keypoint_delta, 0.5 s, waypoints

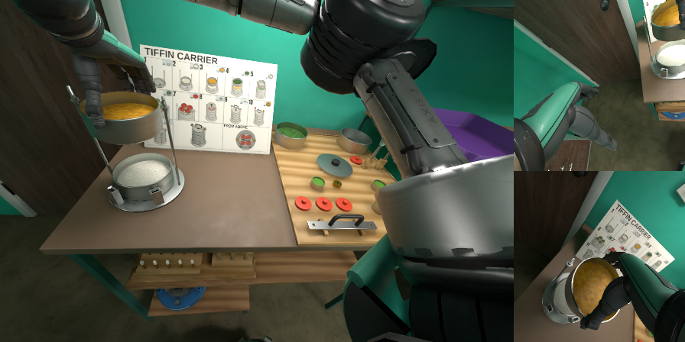R -239 178 343, 0 100 -1, -7 1 100, 96, tips 16 -21 118, 21 115 118, 4 115 121, -12 112 119, -28 107 100. L -398 146 59, 0 100 0, 56 0 -83, 96, tips 15 12 123, 21 -106 124, 4 -106 125, -13 -107 122, -28 -104 102. Base. Head -35 29. Camera 393, 10 66 75, 99 -15 0

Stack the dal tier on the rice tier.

R501590498498501501501501501t497512503i499489504m500491502r502493502l500501500 L500500499 B500500500 E501500
